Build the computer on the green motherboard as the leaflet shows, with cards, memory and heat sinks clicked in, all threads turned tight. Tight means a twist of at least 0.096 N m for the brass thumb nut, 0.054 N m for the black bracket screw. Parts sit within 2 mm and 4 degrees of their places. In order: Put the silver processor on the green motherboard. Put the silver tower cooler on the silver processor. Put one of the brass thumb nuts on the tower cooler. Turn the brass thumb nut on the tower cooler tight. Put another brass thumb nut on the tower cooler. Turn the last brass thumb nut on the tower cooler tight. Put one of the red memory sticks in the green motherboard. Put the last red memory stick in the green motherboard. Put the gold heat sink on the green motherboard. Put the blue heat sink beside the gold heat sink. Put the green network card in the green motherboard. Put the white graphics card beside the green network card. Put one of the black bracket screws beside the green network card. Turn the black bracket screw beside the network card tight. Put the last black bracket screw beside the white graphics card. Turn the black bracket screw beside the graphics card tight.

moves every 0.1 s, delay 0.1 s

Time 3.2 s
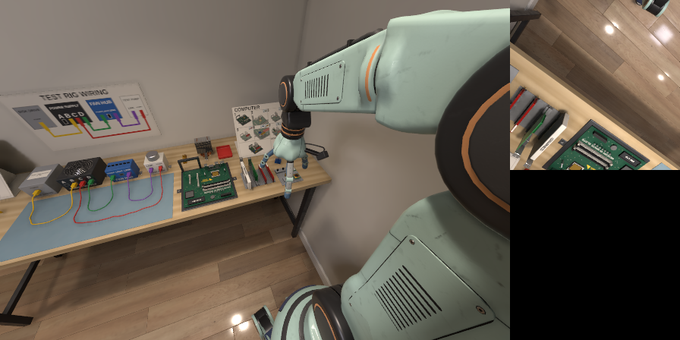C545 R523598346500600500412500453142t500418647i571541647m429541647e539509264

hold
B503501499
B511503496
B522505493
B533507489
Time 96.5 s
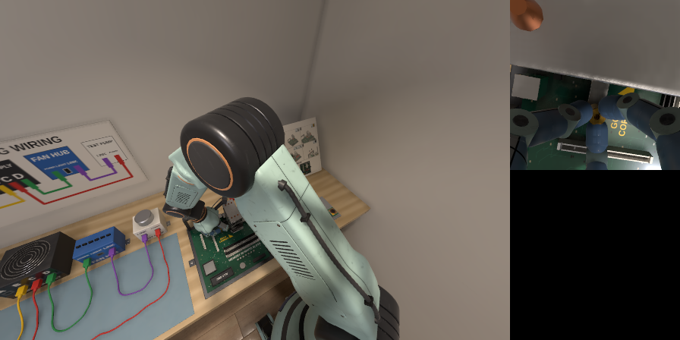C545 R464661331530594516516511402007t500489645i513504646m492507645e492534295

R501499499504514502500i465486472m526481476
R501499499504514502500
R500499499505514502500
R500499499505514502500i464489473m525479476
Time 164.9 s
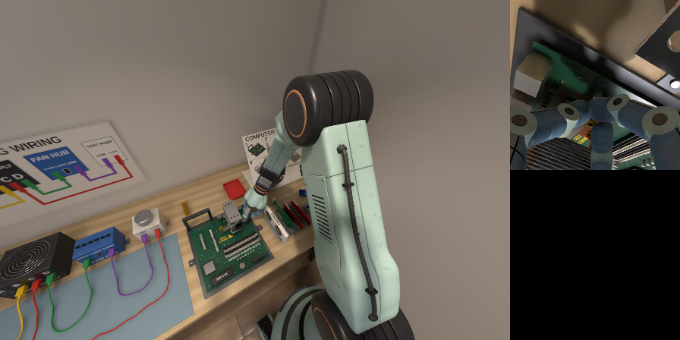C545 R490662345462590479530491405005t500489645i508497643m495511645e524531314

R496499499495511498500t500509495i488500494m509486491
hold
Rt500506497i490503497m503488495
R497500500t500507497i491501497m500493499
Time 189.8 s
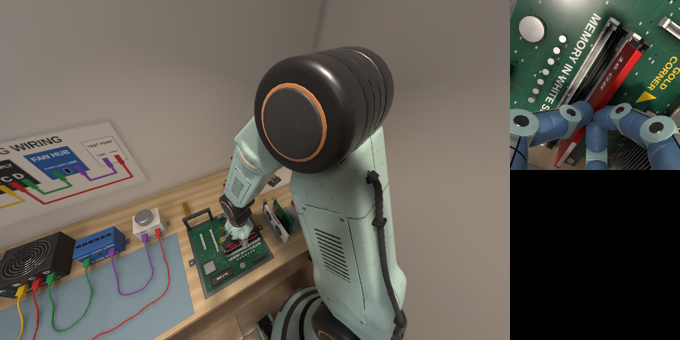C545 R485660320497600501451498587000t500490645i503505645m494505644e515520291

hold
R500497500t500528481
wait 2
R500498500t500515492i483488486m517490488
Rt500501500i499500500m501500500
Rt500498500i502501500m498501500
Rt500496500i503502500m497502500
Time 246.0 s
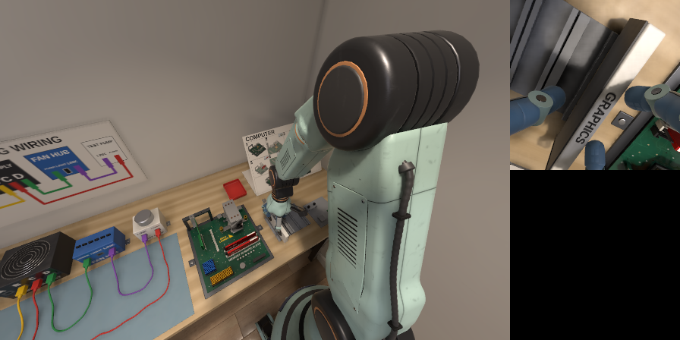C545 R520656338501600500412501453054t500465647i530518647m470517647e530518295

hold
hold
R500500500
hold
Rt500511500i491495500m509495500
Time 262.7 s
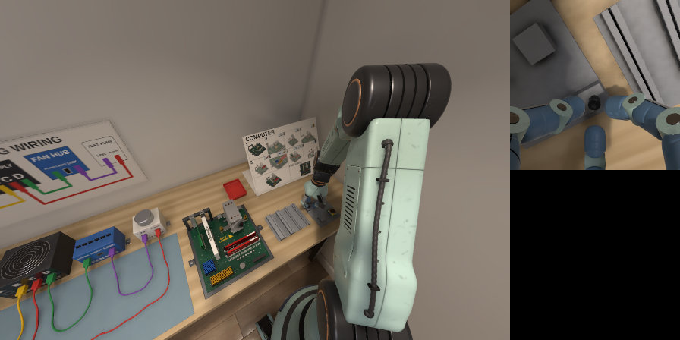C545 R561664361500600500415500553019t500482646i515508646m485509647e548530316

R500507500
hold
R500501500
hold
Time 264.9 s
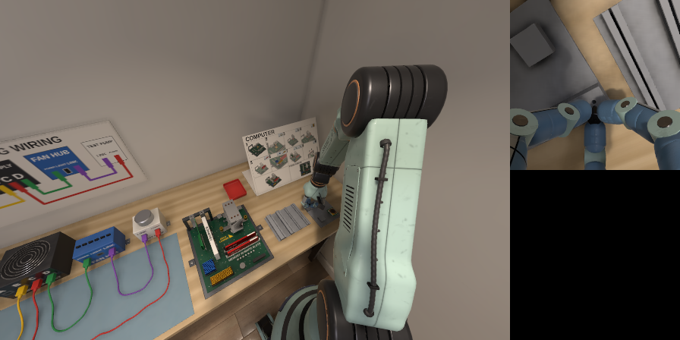C545 R561662361500600500415500552006t500488646i509505645m490506646e548529314

R477473496500486500500
R467474495500479500500
R459475493500474500500
R455477492500472500500
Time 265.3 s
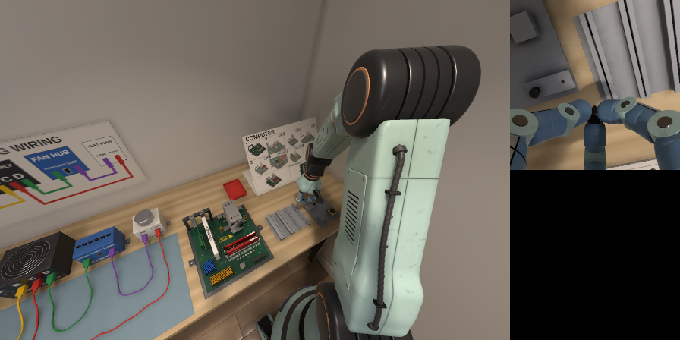C545 R549651359500600501404500529006t500488646i509505645m490506646e542522305

R453477492500470500500
R455478491499471501500
R455478492499471501500
R454478492500471501500
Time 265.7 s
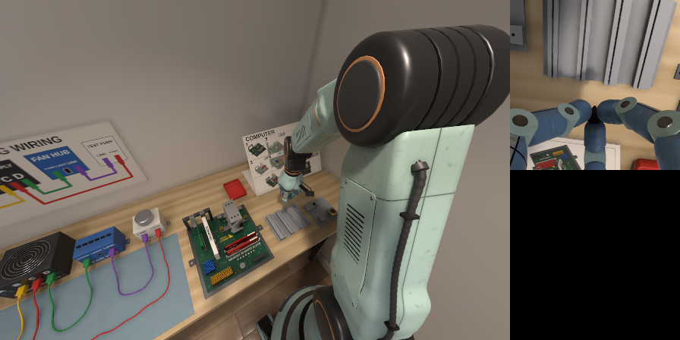C545 R527640355501600501402501480006t500488646i509505645m490506646e534516292

R453478492500471501500
R453478492499470501500
R453479492499470500500
R452483492500470500500
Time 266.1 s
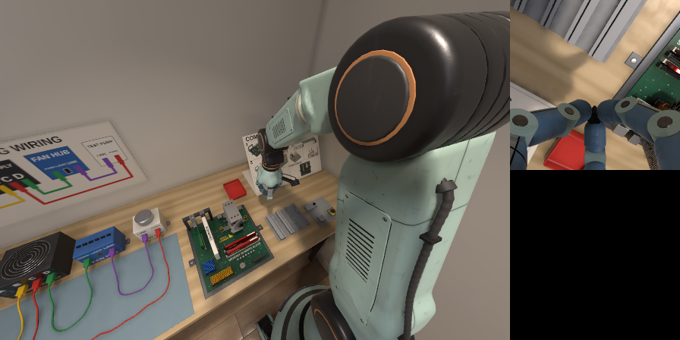C545 R507630351501600501420501440006t500488646i509505645m490506646e531514286

R451489492500470501500
R451497491499469501500
R450502492499468501500
R448506491500468501500
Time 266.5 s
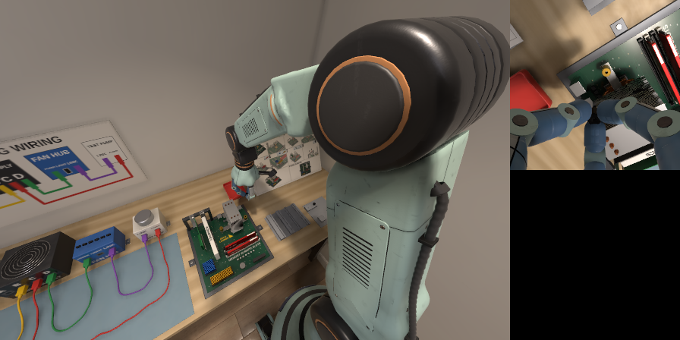C545 R488627348501600501450501413006t500488646i509505645m490506646e527515286

R449508491500469501500
R450508491500468501500
R450508492500468501500
R449508492500468501500
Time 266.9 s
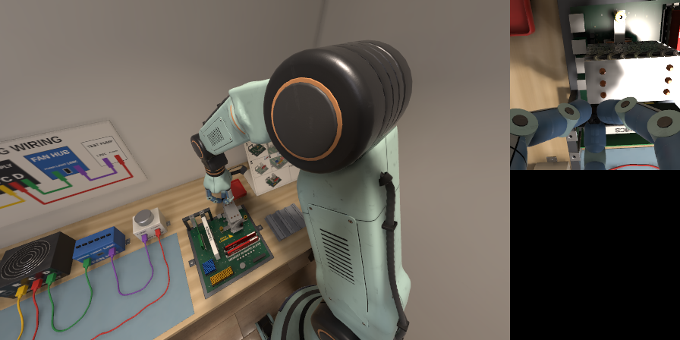C545 R466630344500600501496501400006t500488646i509505645m490506646e517519290

R450508492500469501500
R452509491500470501500
R455512492500472501500t500511494i487491492
R464516494500478501500
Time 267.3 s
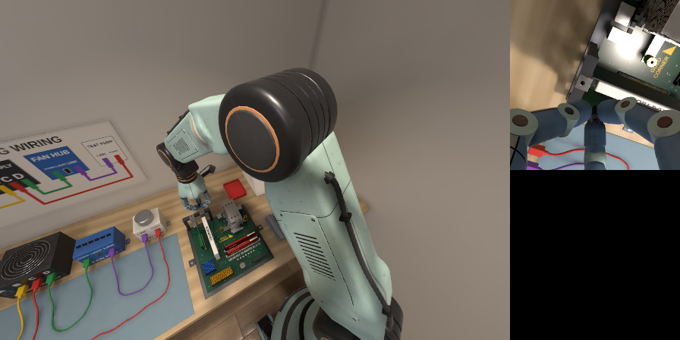C545 R442635340500600501546501411006t500488646i510505645m490506646e502528294

R477519497500486501500
R489517499500492501500
R497513499
R499507500
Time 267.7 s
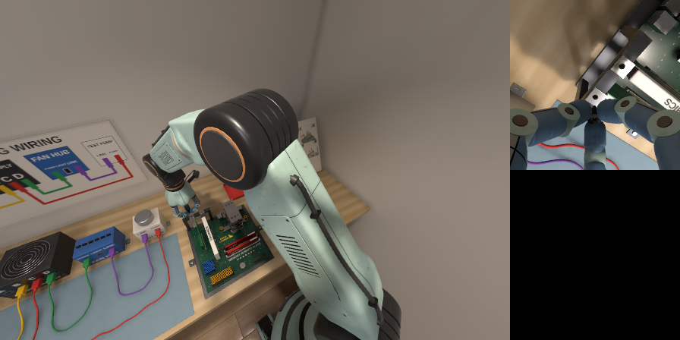C545 R436641339500600501559501419006t500488646i510505646m491506646e496532296

R500503500
hold
hold
R501502500
R501505500
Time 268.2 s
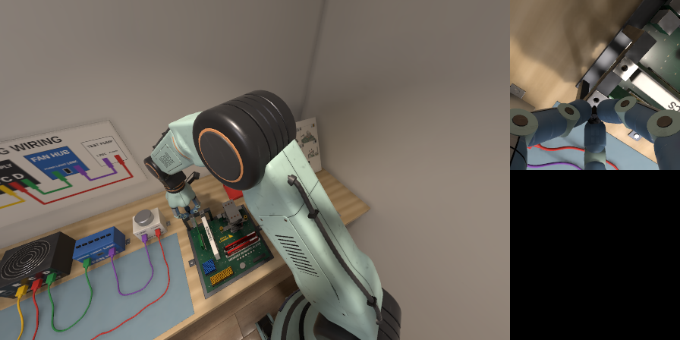C545 R436643339499600501558501419006t500488646i510505646m491506646e496533296

R500506501499500499500
R500506501
R500506500
R500505499
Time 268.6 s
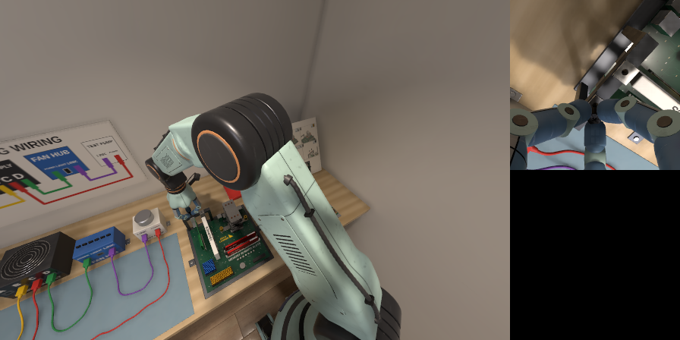C545 R436645339500600500558500419006t500488646i510505646m491506646e495534297

R500504500
R500503500
hold
hold
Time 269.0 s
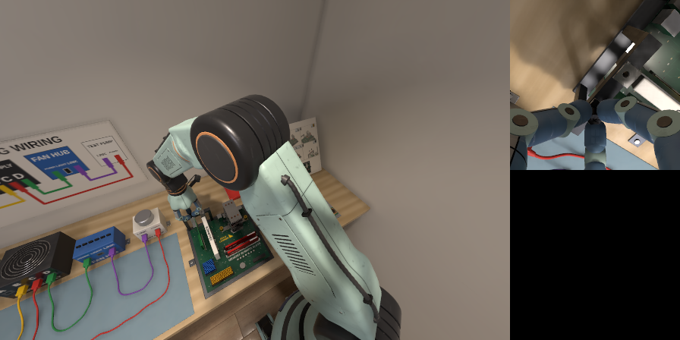C545 R436646339500600500558500419006t500488645i510505646m491506646e494534298

R500501501500522500500i487493492m513491491
R500501501500545500500
R500501501500554500500t500509495i488493493m512490492
R500501501500555500500i488494493m511490493
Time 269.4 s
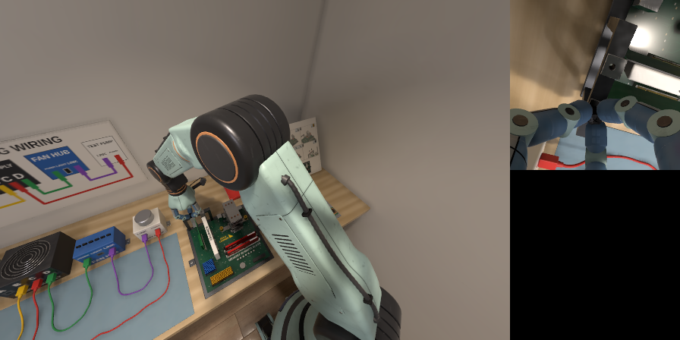C545 R436647339500600500519500402006t500489645i510505646m491506646e494534298

R501501501500554500500t500509496
R501501501500554500500
R500501501500555500500
R500501500500555500500
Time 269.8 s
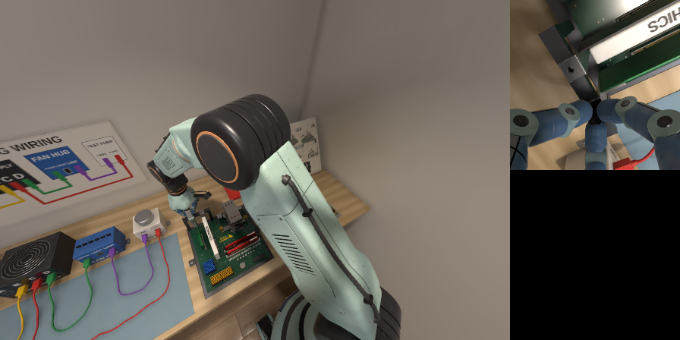C545 R436647339500600500442500418006t500489645i510505646m491506646e494534298

R501501500500555500500
R501501501499554500500
R501501501499555500500
R501501500500556499500
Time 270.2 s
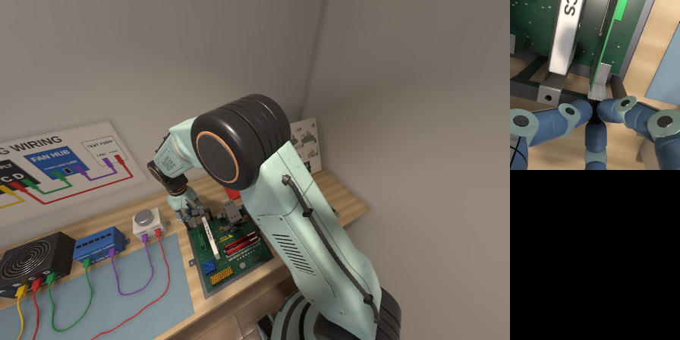C545 R436647339500600500400500496006t500489645i510505646m491506646e494534298

R500501500500555499500
R500501500500555500500
R501501500500555500500i487495493m510490493
R501501500500554500500
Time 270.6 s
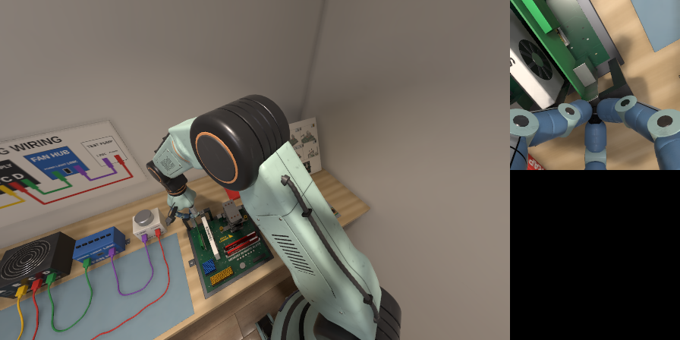C545 R436647339500600500422500562006t500489646i510505646m491506646e494534298

R500501500500555500500
R500501500500554500500
R500501500500555500500
R500501500500555500500
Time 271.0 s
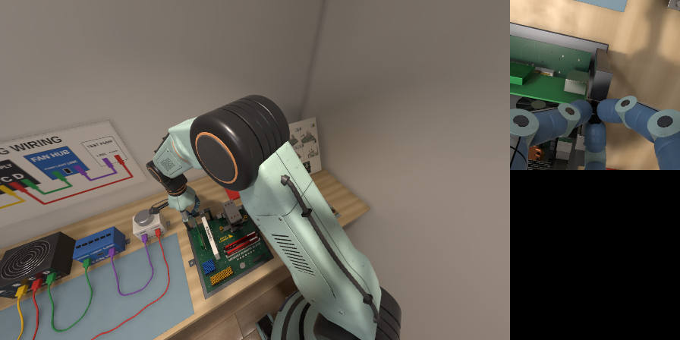C545 R436647339500600500502500600006t500489646i510505646m491506646e494534298

R500501500500555500500
R500501500500555500500
R500501500500554500500
R500501500500554500500
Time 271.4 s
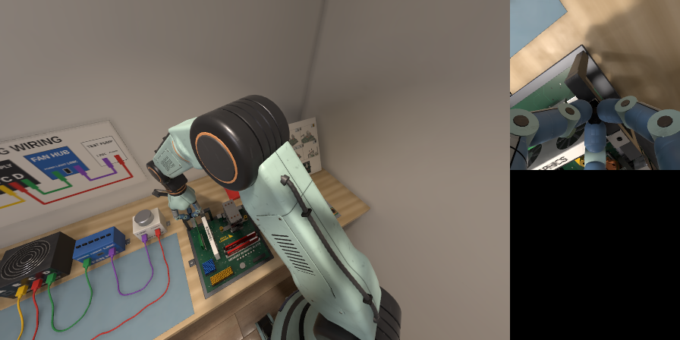C545 R436647339500600500567500574006t500489646i510505646m491506646e494534298

R500501500500555500500
R500501500500555500500
R500501501500554500500
R500501501500550500500i487496493
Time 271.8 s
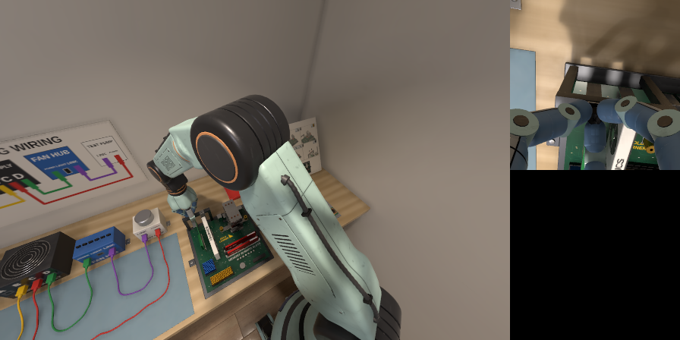C545 R436647339500600500600500502006t500488646i510505646m491506646e494534298

R500501500501533500500
hold
R500501500500502500500
hold
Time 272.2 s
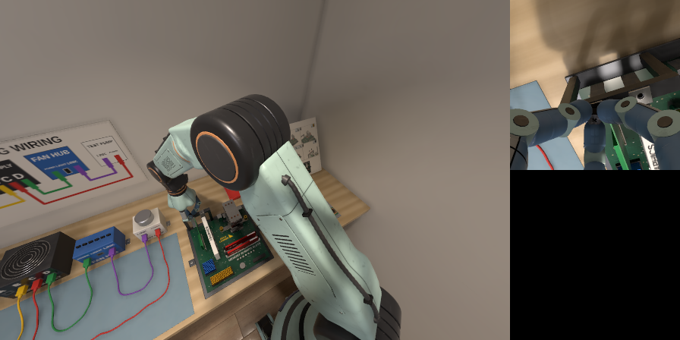C545 R436647339500600500593500464006t500488646i510505645m490505646e494534298

Rt500507497i491497496m508493495
R500500501t500502499i497499499m503498499
R500499501500495500500t500499500i501501500m499500500
R500499500500476500500t500497500i503502500m498501500
R500500500500456500500t500495500i504502500m496502500
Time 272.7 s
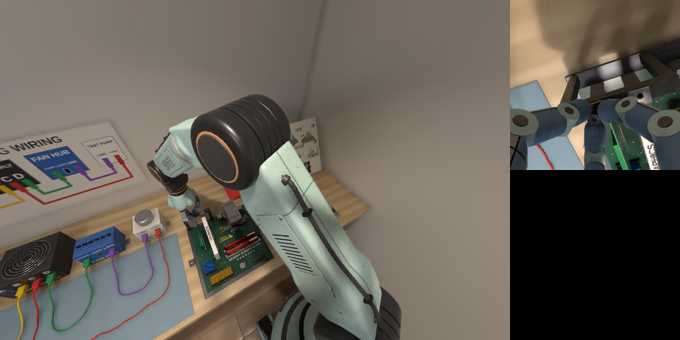C545 R436646339500600500594500466009t500487646i510506646m489506647e494534298

R500500500500446500500t500493500i506503500m494504499
R500500500500445500500t500495500m495503500
R500500500500444500500
R500500500500443500500i501501501
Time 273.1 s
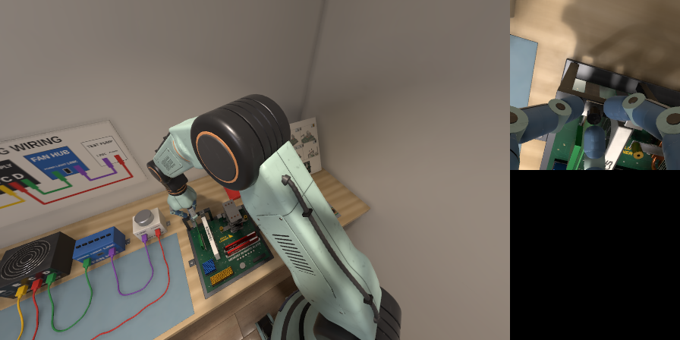C545 R436646339500600500593500536021t500480646i516509646m484509646e494534298

R500500500500444500500i501501501
R500500500500445500500
R500500500500444500500
R500500500500444500500
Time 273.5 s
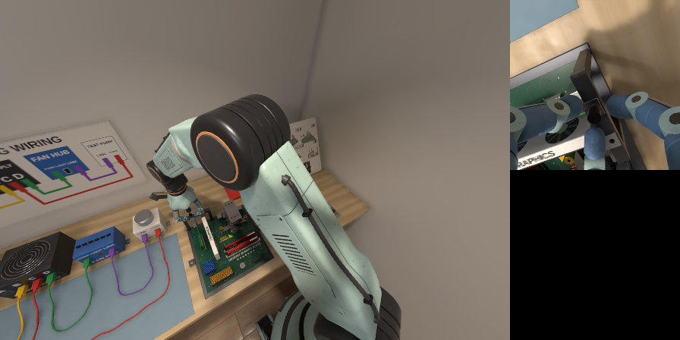C545 R436646339500600500535500594024t500480646i517510647m483510646e494534298

R500499500500444500500t500500501
R500499500500445500500
R500500500500444500500
R500500500500444500500
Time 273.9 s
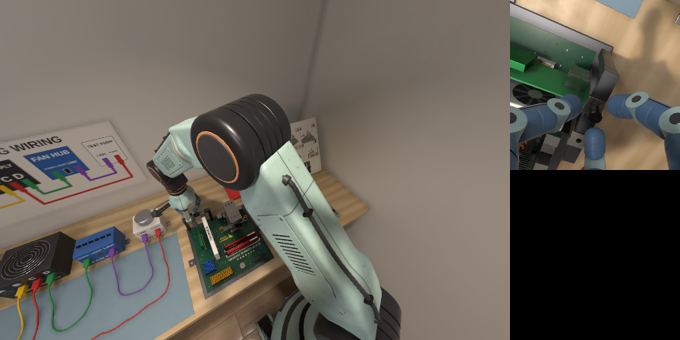C545 R436646339500600500445500584024t500480647i517510647m483510646e494534297

R500500500500444500500
R500500500500443500500
R500500500500445499500
R500500500500444499500
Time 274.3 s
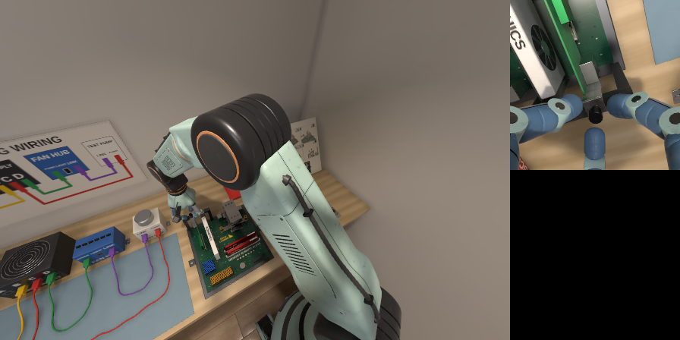C545 R436646339500600500403500526024t500480647i517510647m483510646e495534297

R500500500500444500500
R500500500500444500500
R500500500500445500500
R500500500500444500500
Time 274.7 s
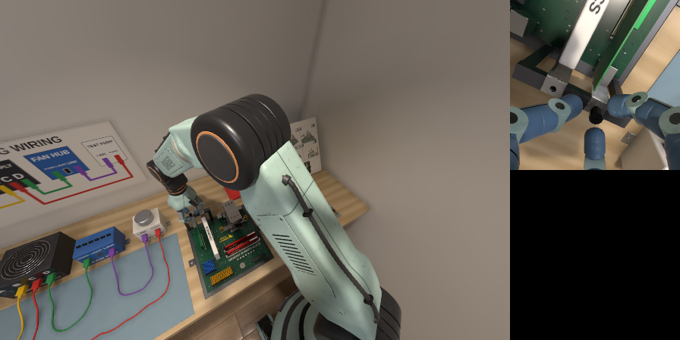C545 R436646339500600500416500446024t500480647i517510647m483510646e494534297

R500500500500444500500
R500500500500444500500
R500500500500445500500
R500500500500444500500
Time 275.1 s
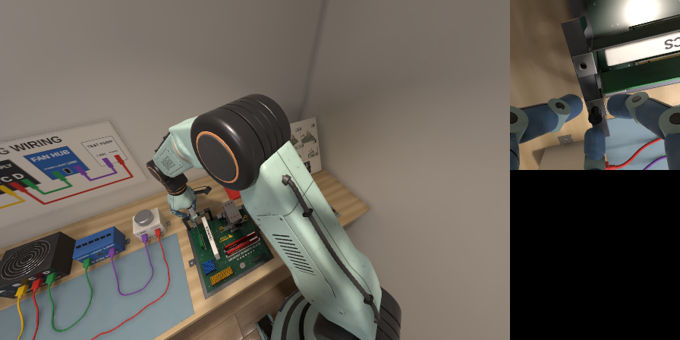C545 R436646339500600500494500400024t500480647i517510647m483510646e494534298

R500500500500444500500
R500500500500447500500
R500500500500468500500
R500500500500488500500
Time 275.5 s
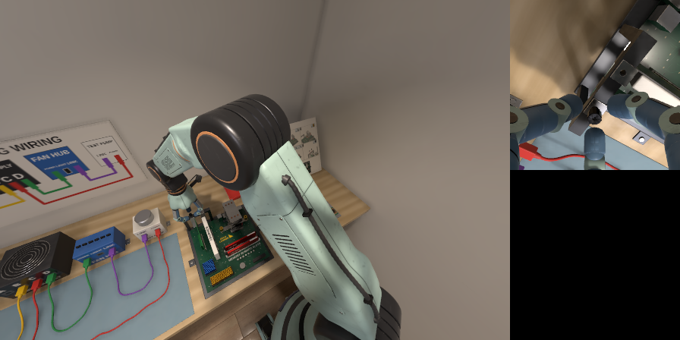C545 R436646339500600500561500420024t500480647i517510647m483510646e494534298

hold
hold
Rt500506500i495497500m504498501
R499500501
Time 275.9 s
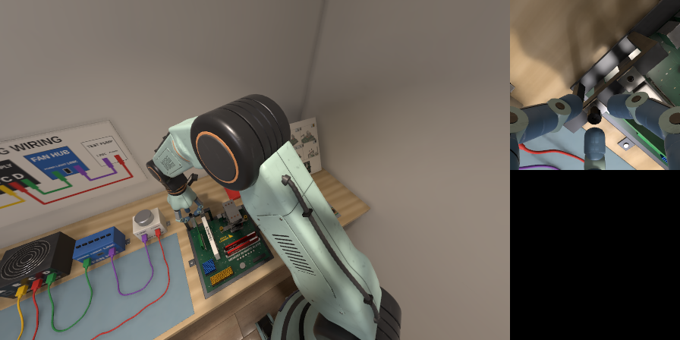C545 R436646339500600500569500427024t500480647i517510647m483510646e494534298

Rt500506500i495497500m505498500
Rt500506500i495497500m506497500
Ri495497500m506497500
R500500500500504500500t500504498i495497497m505497497
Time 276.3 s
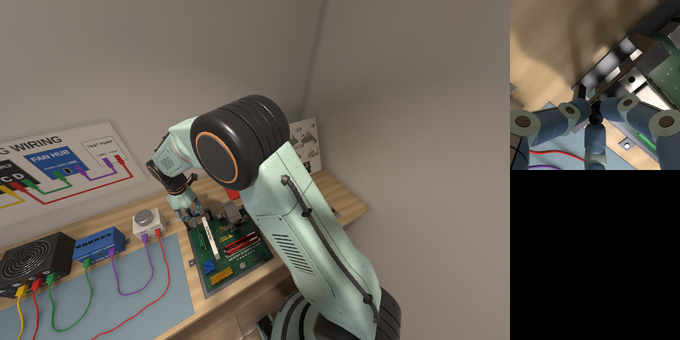C545 R436646339500600500569500427010t500488647i511506647m488507648e494534298

R500501500500523500500t500506496i492495495m509495494
R500501500500544500500
R500500500500554500500t500507496i490496494m509494494
R500499500500555500500t500508496i488496494m510492494
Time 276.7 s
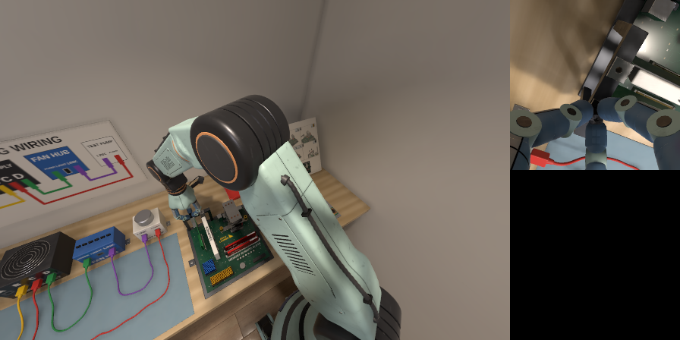C545 R436646339500600500521500402007t500490646i511505646m490507646e494534298

R500499500500555500500i487495493m511491493
R500499500500556500500t500509495i486495492m512491492
R499499500500555500500
R499499500500557500500
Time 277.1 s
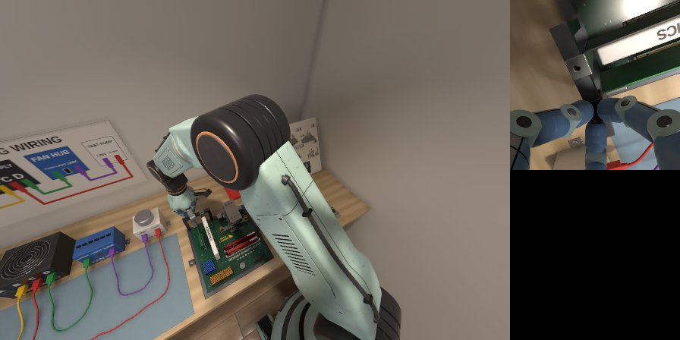C545 R436646339500600500451500413006t500490646i511505646m490507646e494534298

R499499500500556500500
R499499500500555500500
R499499501500555500500m511491493
R499499501500555500500
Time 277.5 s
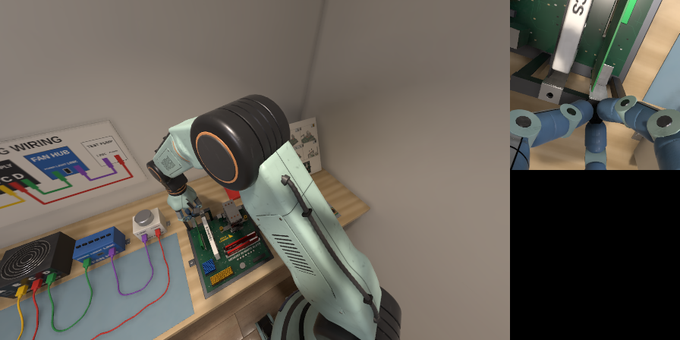C545 R436646339500600500401500488006t500489646i511505646m490506646e494534298

R499499501500556500500
R499499501500555500500
R499499501500555500500
R500499501501556500500
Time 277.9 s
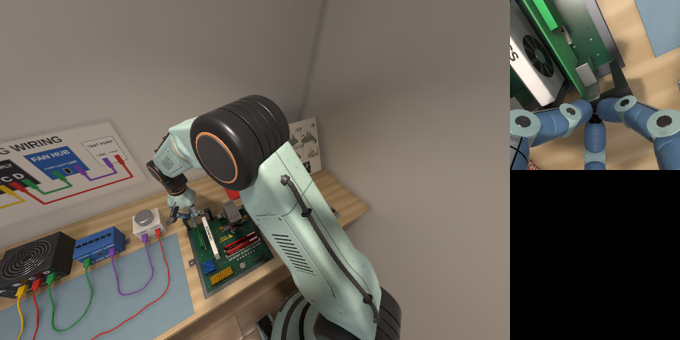C545 R436646339500600500418500558006t500489646i510504646m490506646e494534298

R500499501501555500500
R500499501500555500500
R500499501500555500500
R500499501500556500500
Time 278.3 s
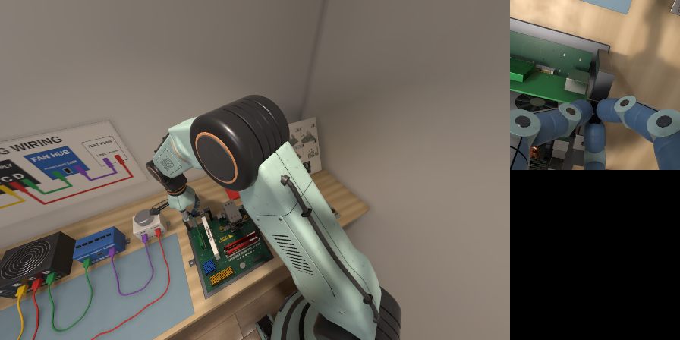C545 R436646339501600500487500599006t500489646i510504646m490506646e494534298

R500499501500556500500
R500499501501557500500
R500499501501556500500
R500499501500554500500
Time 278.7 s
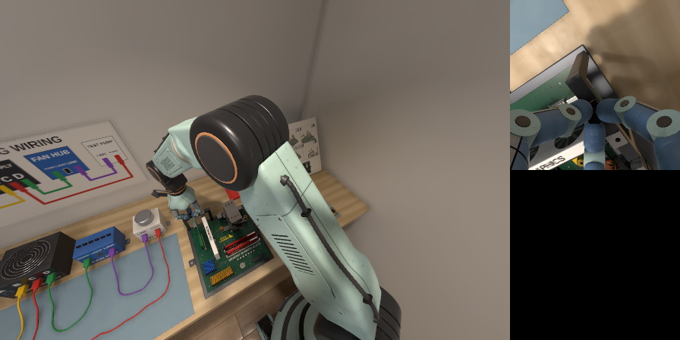C545 R436646339501600500565500576006t500489646i510505646m490506646e494535298

R500499501500555500500
R500499500501556500500
R500499500501556500500
R500499500500551500500
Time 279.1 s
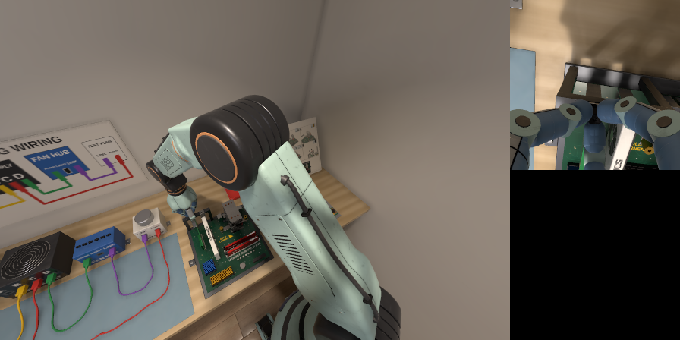C545 R436647339500600500600500492006t500489646i510505646m489506646e494534298

R500499500500532500500
hold
hold
hold
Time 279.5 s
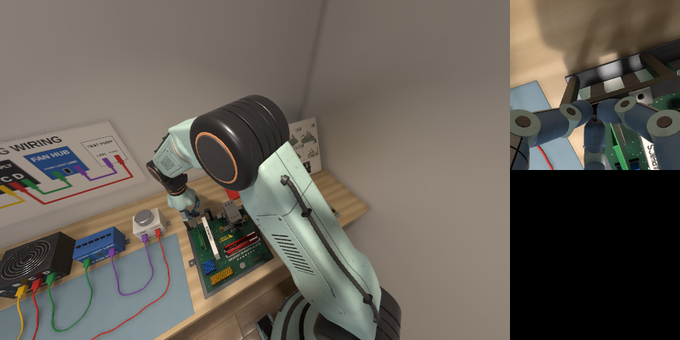C545 R436647339500600500594500465006t500489646i510505646m490506646e494534298

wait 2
R500498500
Rt500508496i490497495m509492494
Rt500507497i492498496m507493495
Ri491497496
R500498500i491497495
Rt500506497i493497496m506495496
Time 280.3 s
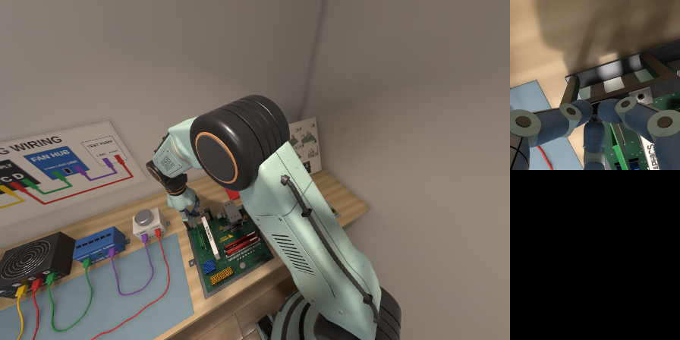C545 R436646339500600500594500465007t500489646i510506646m489505646e494534298

R500498500t500502499i498499499m502498499
R500497500500497500500t500499500i501500500m499501500
R500497500500477500500t500497500i503501500m498502500
R500499500500456500500t500495500i504502500m496503500
R500501500500447500500t500493500i506504500m495504500
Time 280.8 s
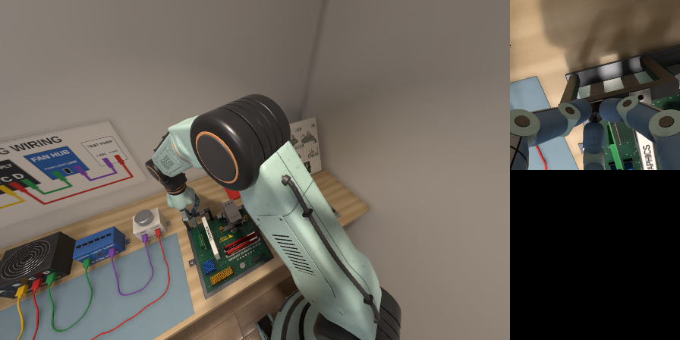C545 R436645339500600500598500479010t500487646i511506646m487506647e494534297

R500501500500445500500i505503500
R500500500500444500500
R500500500499445500500
R500500500499444500500t500499500
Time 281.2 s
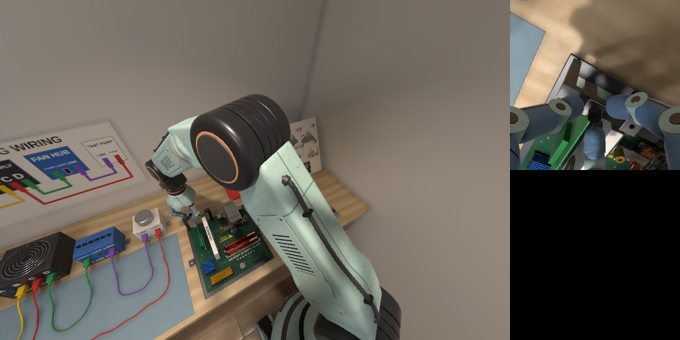C545 R435646339500600501583499556023t500481646i517510646m483510647e494534297

R500500500500444500500
R500500500500445500500
R500500500500444500500
R500500500500445500500
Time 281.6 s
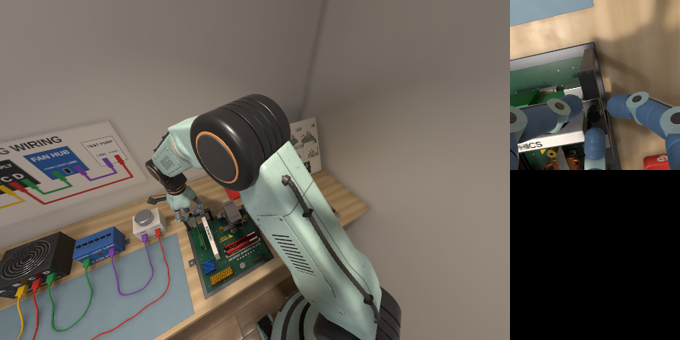C545 R435646339500600500514500599024t500480646i517510646m482510647e494534297

R500500500500444500500
R500500500500444500500
R500500500500445500500
R500500500500445500500
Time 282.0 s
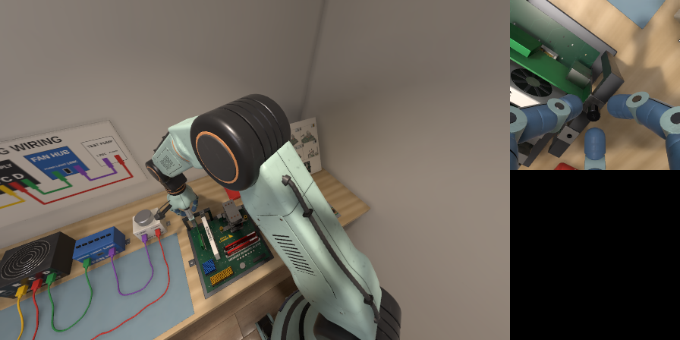C545 R435646339500600500436500577024t500480646i517510646m482510647e494534297

R500500500500444500500
R500500500500444499500
R500500500500444499500
R500501500500444500500
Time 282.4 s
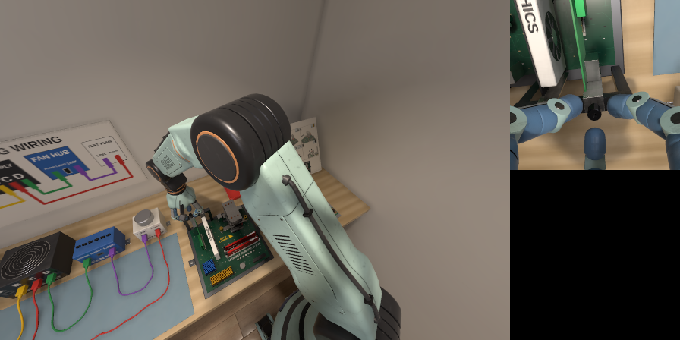C545 R435646339500600500400500505024t500480646i517510646m482510647e494534297

R500501500500445500500
R500500500500445500500
R500500500500444500500
R500500500500445500500
